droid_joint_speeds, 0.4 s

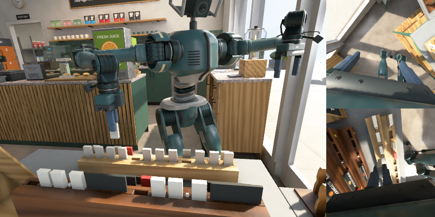R joints 94 109 -98 122 -94 87 -43, 264 -479 182, 0 -1 -100, -83 56 0, 11. L joints 97 60 -79 120 -78 103 -118, 373 238 307, 0 0 -100, 0 -100 0, 110. Torso joints 403. Base. Camera 839 -545 414, -87 38 -30, 42 91 -5

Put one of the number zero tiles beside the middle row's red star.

[-0.05, -0.75, 0.12, -0.47, 0.10, 0.01, 0.28, 1.00, 0.00, 0.00, 0.00, 0.00, 0.00, 0.00, 0.00, 0.00, 0.000, 0.000, 0.000, 0.000]
